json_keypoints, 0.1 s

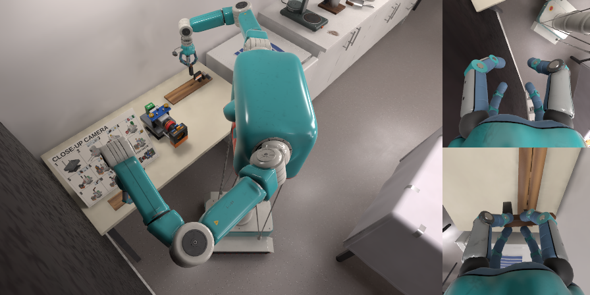R 338 -582 1045, -2 1 -100, 1 -100 -1, 22, tips 0 -16 121, 18 0 123, 0 19 123, -19 0 122. L 442 300 1261, 0 0 -100, -29 -96 0, 53, tips 0 33 123, 33 0 123, 0 -33 123, -33 0 123. Base. Camera 213 676 2064, -4 -56 -83, -100 1 4
{"right": {"points": [340.2, -582.7, 1165.3, 337.6, -560.8, 1045.5, 338.2, -602.5, 1045.1], "thumb": [0.0, -15.7, 120.6], "index": [17.6, 0.0, 122.5], "middle": [0.0, 19.4, 122.7], "ring": [-19.4, 0.0, 122.4]}, "left": {"points": [442.1, 299.7, 1380.9, 430.9, 265.1, 1260.9, 452.4, 334.9, 1261.0], "thumb": [0.0, 33.1, 122.9], "index": [32.7, 0.0, 122.8], "middle": [0.0, -33.4, 123.2], "ring": [-33.0, 0.0, 122.8]}, "base": [0.0, 0.0, 0.000]}

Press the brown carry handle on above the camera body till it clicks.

{"right": {"points": [365.1, -537.7, 1177.0, 362.7, -522.7, 1057.2, 363.0, -549.7, 1056.8], "thumb": [0.0, 18.3, 90.6], "index": [-26.8, 0.0, 70.7], "middle": [0.0, -26.9, 69.3], "ring": [26.8, 0.0, 71.4]}, "left": {"points": [442.2, 300.0, 1380.8, 431.1, 265.4, 1260.8, 452.6, 335.1, 1260.9], "index": [32.3, 0.0, 122.9], "middle": [0.0, -33.3, 123.2], "ring": [-32.9, 0.0, 122.8]}, "base": [-0.3, 0.0, 0.000]}
